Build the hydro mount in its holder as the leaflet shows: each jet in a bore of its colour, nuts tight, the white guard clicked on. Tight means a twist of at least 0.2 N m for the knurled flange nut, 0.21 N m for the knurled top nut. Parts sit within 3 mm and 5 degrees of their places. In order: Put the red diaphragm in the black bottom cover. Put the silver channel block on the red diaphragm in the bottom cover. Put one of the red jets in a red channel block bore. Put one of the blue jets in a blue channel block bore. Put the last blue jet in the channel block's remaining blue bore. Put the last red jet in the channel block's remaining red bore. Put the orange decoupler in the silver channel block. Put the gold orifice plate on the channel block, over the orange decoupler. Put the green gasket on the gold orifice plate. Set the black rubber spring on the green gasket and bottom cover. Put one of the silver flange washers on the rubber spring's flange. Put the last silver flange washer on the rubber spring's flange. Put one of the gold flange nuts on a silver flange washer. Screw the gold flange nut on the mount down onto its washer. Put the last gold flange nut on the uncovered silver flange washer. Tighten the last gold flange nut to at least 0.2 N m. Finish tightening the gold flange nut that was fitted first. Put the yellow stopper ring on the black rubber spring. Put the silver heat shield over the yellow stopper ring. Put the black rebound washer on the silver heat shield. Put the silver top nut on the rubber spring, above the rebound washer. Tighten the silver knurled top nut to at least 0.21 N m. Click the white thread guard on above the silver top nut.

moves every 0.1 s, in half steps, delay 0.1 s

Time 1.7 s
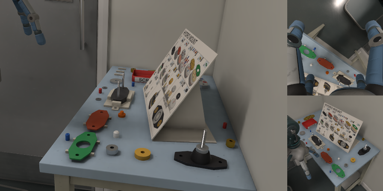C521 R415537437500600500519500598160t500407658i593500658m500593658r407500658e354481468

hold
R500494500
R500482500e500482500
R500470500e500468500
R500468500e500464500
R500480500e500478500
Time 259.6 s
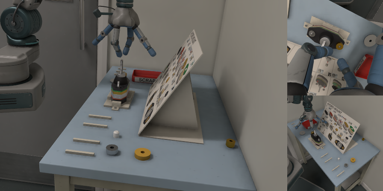C521 R483560509501600500544500590021t500480657i624500638m500520657r376500638e412479518

R457500402500494500500
R457508402500494503500
R461512406499494501500
R464512412499496501500e496504482
R470510429499496501500
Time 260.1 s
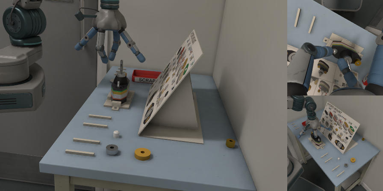C521 R473561487501600500540500592021t500480657i624500638m500520657r376500638e409477514

R477506447
R489504472
hold
hold
hold
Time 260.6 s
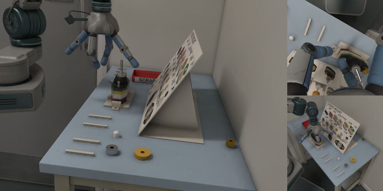C521 R469562477500600500538500592021t500480657i624500638m500520657r376500638e409478512

hold
hold
Rt500490504i496500503m500510504r504500503
Rt500466507i487500510m500534507r513500510
Rt500445504i477500516m500558504r523500516
Rt500444497i474500515m500562497r525500515
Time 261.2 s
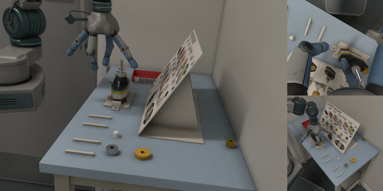C521 R469562477500600500538500592061t500459664i617500644m500539663r384500644e409478512

Rt500458493m500545493r519500510
Ri489500505
Ri496500502
hold
B500500499
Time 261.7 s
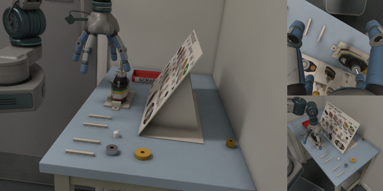C521 R469562477500600500539500592160t500407658i594500657m500593658r406500657e409478512

B503500491
B507500476
B512500458
R501502499 B516499444
B518499435
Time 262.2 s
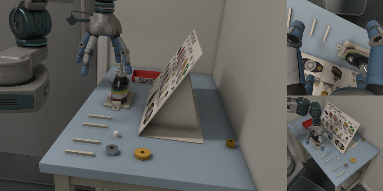C521 R473562471500600500546500589160t500406658i594500657m500593657r406500657e414478511

B519499432
R500500497 B519499434
B517499440
B514499452
R499498501 B510499468
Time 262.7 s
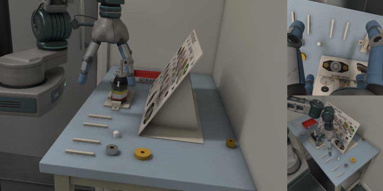C521 R479562448500600500567500574160t500406658i594500657m500593657r406500657e433478501

B505500485
R500500503
hold
hold
hold
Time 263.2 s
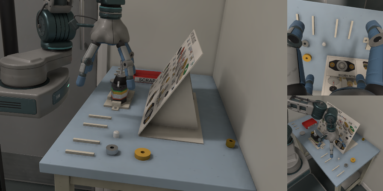C521 R480562447500600500569500572160t500406658i594500657m500593657r406500657e435478500

hold
R504498479
R510498456500502500500t500506500i494500500m500494500r507500501
R523500432t500512500i488500500m500488500r513500501
R533504420500504500500t500511500i488500500m500488500r512500500
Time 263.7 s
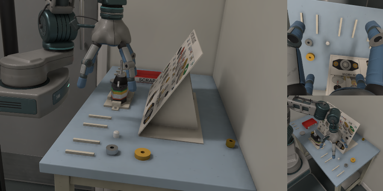C521 R482562439500600500569500572156t500413658i588500658m500588658r412500658e440479495

R548510414t500510500i489500500m500489500r510500500
R559516414500504500500t500511500i489500500m500489500r510500500
R567522420499504499500t500511500i489500500m500489500r511500500
R574528427499504499500t500510500i489500500m500489500r510500500
R581532440499504499500t500510500i489500500m500489500r510500500
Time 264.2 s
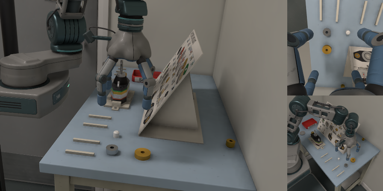C521 R498567417499600500572501569122t500430658i571500658m500571658r429500658e458487475

R587536449499504499500t500510500i489500500m500489500r510500500
R591538459500504497500t500500499i498500500m500498500r501500500e563548447
R594540467500504497500t500504500i492500500m500492500r508500500e560554453
R596542478499504499500t500503500i497500500m500497500r504500500e561550462
R598542488497504497500t500504500
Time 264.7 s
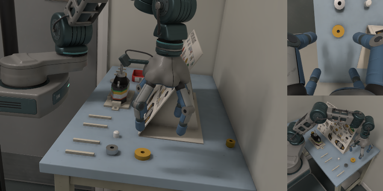C521 R519575408499600501574500567105t500437658i561500658m500561658r437500658e472497463

R600540500497504497500t500502500i497500500m500497500r502500500
R600536511500504497500i500500499m500500499
R599534527500504497500m500501500
R594530539i501500500
R584522552499502499500m500501500r500500499
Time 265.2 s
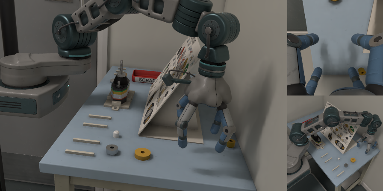C521 R544585410499600500577500564100t500440658i559500657m500559658r440500658e488509456

R572516556e538530519
R553512549
R535506539
R518502521
hold
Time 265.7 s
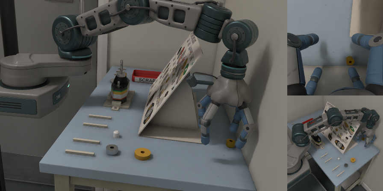C521 R559589422499600500577501564100t500440658i560500658m500560658r440500657e498515459

hold
hold
R500518500
R500536500
R500542500
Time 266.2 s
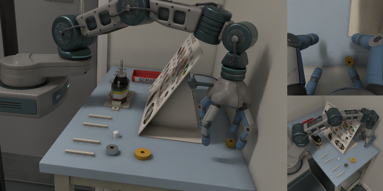C521 R559593422500600500577500564100t500440658i560500658m500560657r440500657e498517459

R500536500
R499520501
R500508500
R500506500500500500500
hold
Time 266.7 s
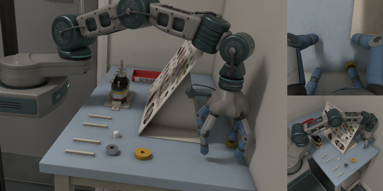C521 R559597422501600500577499564100t500440658i560500658m500560657r440500657e498518459

hold
hold
Rt500511500i488500500m500488501r512500501
Rt500512500
Rt500512499i488500499m500488500r512500500
Rt500513500i488500500m500488500r512500500
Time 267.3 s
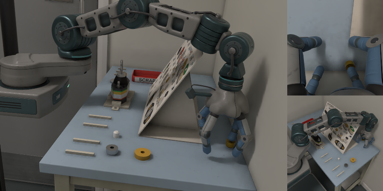C521 R560597423502600501577498564084t500452658i549500658m500555658r451500658e498518459

Rt500512500i488500500m500488500r513500500
Rt500512500i488500500m500488500r513500500
Rt500513500i488500500m500488500r513500500
Rt500512500i488500500m500487500r513500500
Rt500512500i488500500m500487500r513500500
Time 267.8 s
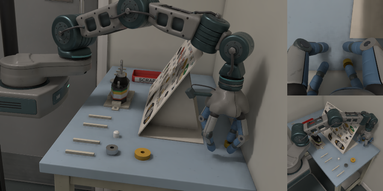C521 R560596423502600501577498564056t500472658i532500658m500546658r469500658e498518459

Rt500512500i488500500m500487500r513500500
Rt500506500i488500500m500486499r507500499
Rt500505500i494500500m500485499r507500499
Ri495500500m500485499
Rm500486499r503500500
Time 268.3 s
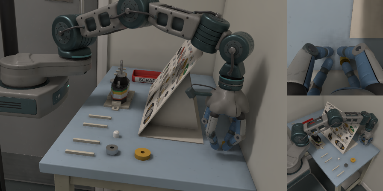C521 R560596423502600501577498564034t500482658i519500658m500535658r481500657e498518459

Rm500486499
Rm500486499
Rt500503498i495500498m500496498r505500498
Rt500500499i500500499m500492500r501500500
Rt500499500i501500500m500493500
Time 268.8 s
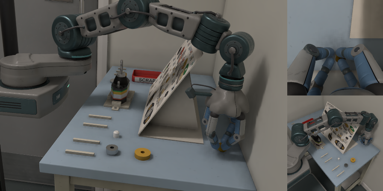C521 R559596423501600500577499564018t500485657i515500657m500522657r485500657e498518459

Ri502500501m500492501r498500501
Rm500494500
Rm500496500
R499502501t500490500i510500500m500509500r489500500
R504492504m500513501
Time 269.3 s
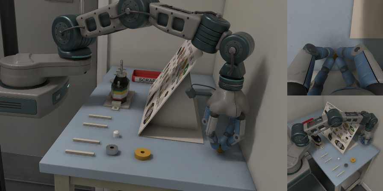C521 R559596422501600500577499564014t500481657i518500658m500514657r482500658e498518459

R510484510m500515501
R518484516m500508500
R515492513m500502500
R510498507
Rm500499500
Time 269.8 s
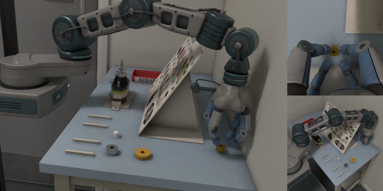C521 R562594425500600500577500564035t500473657i526500658m500527658r473500657e500518460

hold
hold
R496512496
R493522493
R494524494
R499520499e501516501
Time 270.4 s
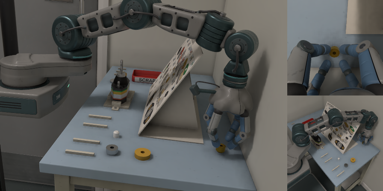C521 R562597424500600500577500564034t500473657i526500658m500527658r473500657e500519459

R500514500
hold
hold
Rt500505500i495500500m500494500r505500500
hold
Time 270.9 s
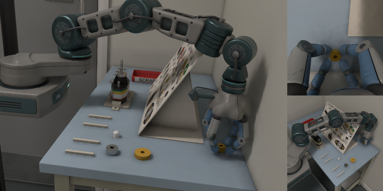C521 R562599424500600500577500564034t500474657i526500658m500527658r473500657e500521460

Rt500505500i495500500m500494500r505500500
Rt500505500i495500500m500494500r505500500
Rt500505500i494500500m500494500r505500500
Rt500499500i499500500m500499500r502500500
Rt500504497i493500496m500493496r506500497
Rt500508496i487500493m500487493r511500494
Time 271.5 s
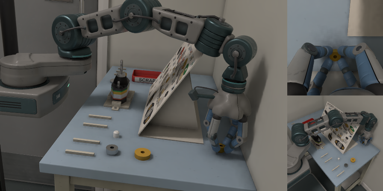C521 R562599424500600500577500564023t500478658i521500659m500521659r479500658e500521460

Rt500511495i483500491m500483491r515500492
Ri484500492
hold
hold
R499482499
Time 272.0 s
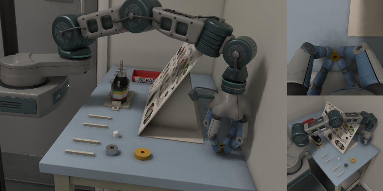C521 R562599424500600500577500564020t500480657i520500657m500519657r481500657e500521460

R494464494500498500500
R485450484500496500500
R471442470500496500500
R448442456500494500500
R426446453501494501500
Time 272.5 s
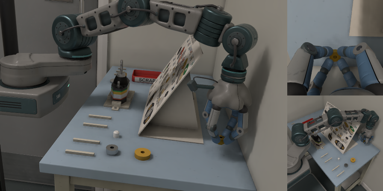C521 R557588420501600500575500566020t500480657i520500657m500519657r481500657e495513458

R410452459500494500500
R398458471500494500500e436452512
R391462489500492503500e433458529
R390466504500492503500e430454537
R392470521500494503500
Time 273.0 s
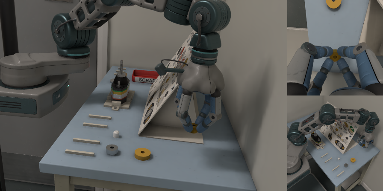C521 R532577412501600500571499571020t500480657i520500657m500519657r481500657e478500463

R394474534500494503500
R398474547500494503500
R403476558500492500500
R412480570501492501500
R419482580500494503500
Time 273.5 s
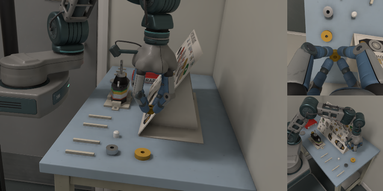C521 R505570423502600500566499575020t500480657i520500657m500519657r481500657e457487479

R431484590500494503500
R441486600500492503500
R454488607501492501500
R465488610501494501500
R476488613501494501500
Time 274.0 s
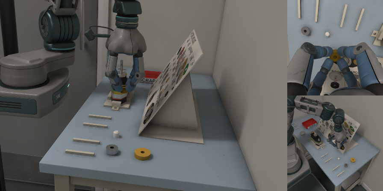C521 R489567448501600499561500579020t500480657i520500657m500519657r481500657e439479499

R485490616500494503500
R493496616501494501500e446496545
R497502615501496501500e452498533
R502516608
R505530596
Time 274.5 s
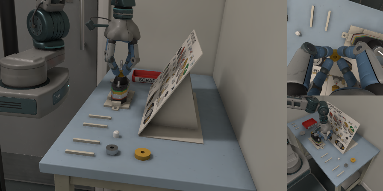C521 R486566478501600499558500581020t500480657i520500657m500519657r481500657e425477511

R505540571
R504538544
R503524520
hold
hold
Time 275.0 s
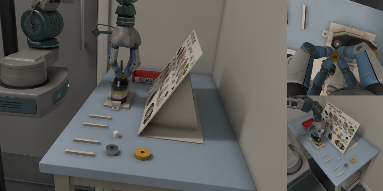C521 R487574491500600499558500581020t500480657i520500657m500519657r481500657e425477512

hold
hold
hold
R490502504
R483504505
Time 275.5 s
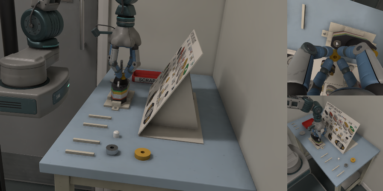C521 R487574491500600500558500581020t500480657i520500657m500519657r481500657e425477512

R482508504
R487514501
R493518501
R499520501
R500520500
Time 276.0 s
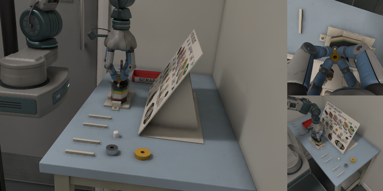C521 R484578492500600500558500582020t500480657i520500657m500519657r481500657e424477512

R500518500
R500512500
hold
hold
R500500500500530500500
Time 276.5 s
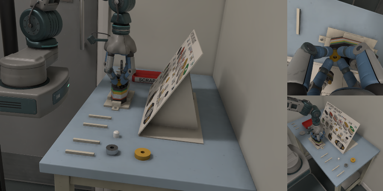C521 R484580492500600500558500582020t500480657i520500657m500519657r481500657e425477512

R500500500500562500500
R500500500501576501500
R500500500501570501500t500507497i489499495m501488495r511499495
R500500500500544500500t500502499i496500498m500496498r504500498
R500500500500518500500t500499500i501500500m500501500r499500500
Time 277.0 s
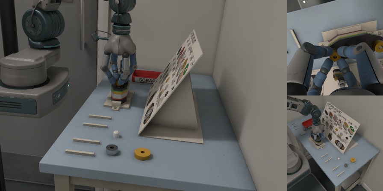C521 R484580492500600500592500540021t500480657i520500657m500519658r480500657e426477512

Rt500497500i503500500m500503500r497500500
R500500500t500496500i503500500m500503500r497500500
hold
Rt500499500i502500500m500503500r498500500
Rr498500500
R500490500t500499500
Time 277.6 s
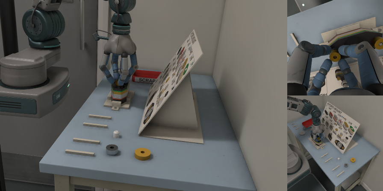C521 R484580492500600500592500539029t500476657i524500658m500523658r477500657e426477512

R500472500t500499500i501500500
R500450500
R499430499
R490430501
R479448501
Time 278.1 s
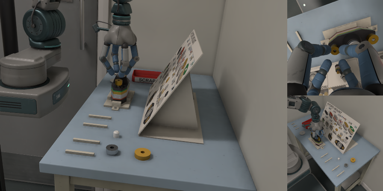C521 R483568492500600500592500539031t500475657i525500658m500525658r475500657e419476515

R470484501
R469522502
R475546503
R484550501
R494538500
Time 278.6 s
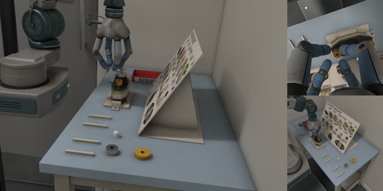C521 R476570493500600500592500539031t500475657i525500658m500525658r475500657e415476516

R497518500
R500504500
hold
hold
hold
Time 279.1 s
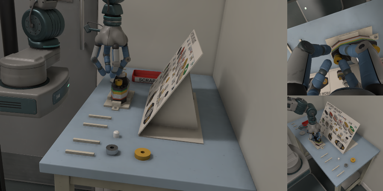C521 R476574493500600500592500539031t500475657i525500658m500525658r475500657e416476515

Ri501500500m500501500r499500500
Rt500490504i514500504m500510503r486500504
Rt500468507i545500506m500532506r455500506
Rt500447503i575500495m500554503r425500495
Rt500445496i574500484m500557497r425500485
Rt500462494i551500481m500541494r448500482
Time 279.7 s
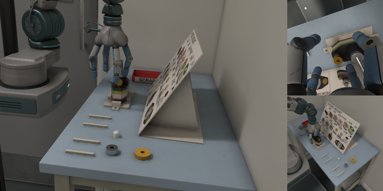C521 R476574493500600500592500539110t500434664i578500662m500563664r422500662e416476515

Rt500482495
Ri514500490r487500491
Ri509500493r492500494
Rt500506500i510500493m500495499r491500492
R500494500500496500500t500512500m500489499
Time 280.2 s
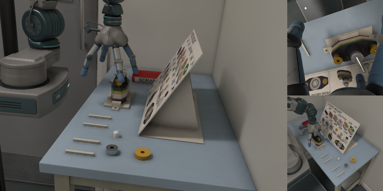C521 R476574493500600500592500539160t500408658i620500641m500592658r380500642e416476515

R503488500500492500500t500512500m500489500
R504482499500488500500t500511500m500489500
R507478499500484500500t500511500m500489500
R507474499500480500500t500511500m500489500
R510470499500478500500t500511500m500489500
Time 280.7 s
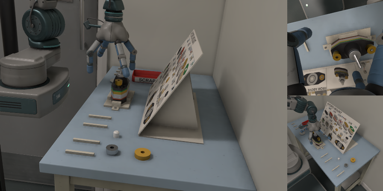C521 R477569493500600500587500550127t500428658i624500638m500574658r376500638e415476516

R510468499500476500500t500511500m500489500
R510468499500476500500t500511500m500489500
R510472499500476500500t500511500m500489500
R510478499500474500500t500511500m500489500
R510486499500474500500t500512500m500489500
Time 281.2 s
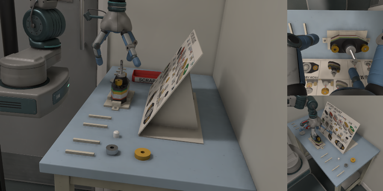C521 R480562493500600500575500566098t500443658i624500638m500560658r376500638e415475516

R510492499500476500500t500512500m500488500
R507500499500476500500t500513500m500488500
R509504497500476500500t500513500m500487500e506504492
R510508499500474500500t500513499m500487499
R508510500500476500500t500513499m500487499
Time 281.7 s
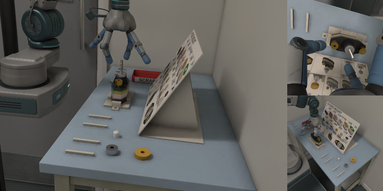C521 R482561493500600500555500583057t500465658i624500638m500541658r376500638e417476515

R508518500500480500500t500513500m500487500
R506528500500486500500t500512500m500488500
R501540499500492500500t500505500m500488500
R500546500m500498499
R501542499t500505498i499500501m500494497r501500501
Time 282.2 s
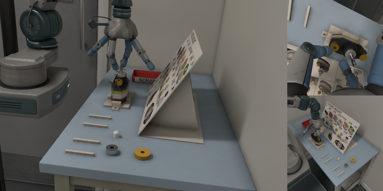C521 R483568493499600500546500589027t500479657i624500638m500524658r376500638e420476514

R500532500t500502500i499500500m500495500r500500499
R499518499t500502499m500495499r501500500
Rt500504498i496500503m500492497r504500503
Rt500499501i501500499m500499501r499500499
Rt500501500i501500500m500498500r499500500
